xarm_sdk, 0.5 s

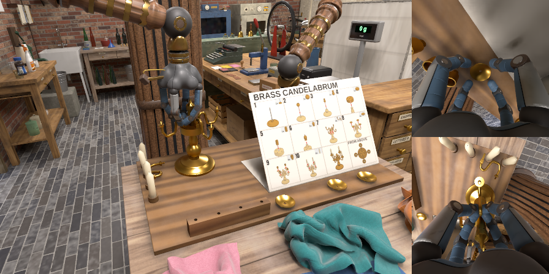R 516 -84 199, -1 -4 -100, -85 53 -1, 7, tips 0 -13 176, 11 0 176, 3 14 177, -13 -3 177. L 492 316 38, 0 0 -100, 99 13 0, 64, tips 0 41 179, 42 0 179, 0 -42 179, -41 0 179. Base. Camera 1278 -249 515, -86 27 -44, 32 95 -4
right.set_servo_cartesian([515.9, -84.0, 198.9, -179.3, -2.0, -121.9])
right.set_gripper_position(31)
right.move_thumb(0.0, -12.8, 176.5)
right.move_index(11.5, 0.4, 176.2)
right.move_middle(3.2, 13.8, 176.7)
right.move_ring(-12.7, -3.4, 177.0)
left.set_servo_cartesian([492.5, 316.5, 37.5, -179.9, 0.0, 97.2])
left.set_gripper_position(277)
left.move_thumb(0.0, 41.5, 178.6)
left.move_index(41.6, -0.3, 179.1)
left.move_middle(0.0, -41.7, 178.7)
left.move_ring(-41.2, -0.4, 178.7)
base.move(0.0, 0.0, 0.0)

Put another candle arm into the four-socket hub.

right.set_servo_cartesian([516.1, -85.1, 199.3, -179.3, -2.2, -121.9])
right.set_gripper_position(131)
right.move_thumb(0.0, -24.1, 179.2)
right.move_index(23.5, -0.5, 178.3)
right.move_middle(-0.2, 24.2, 179.0)
right.move_ring(-24.3, 0.2, 179.5)
left.set_servo_cartesian([492.6, 316.3, 37.5, -179.9, 0.0, 97.2])
left.move_thumb(0.0, 41.7, 178.5)
left.move_index(42.3, 0.1, 178.5)
left.move_middle(0.0, -42.0, 178.4)
left.move_ring(-41.3, -0.3, 178.6)
